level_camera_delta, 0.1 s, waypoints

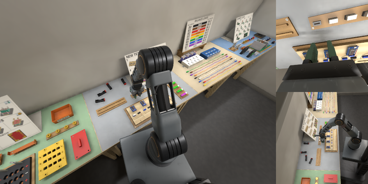R -9 677 482, -1 100 0, 86 0 52, 31. Base. Head -19 53. Camera 746, 0 80 61, 100 0 0

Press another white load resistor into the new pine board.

R503500525499500500500 E497499
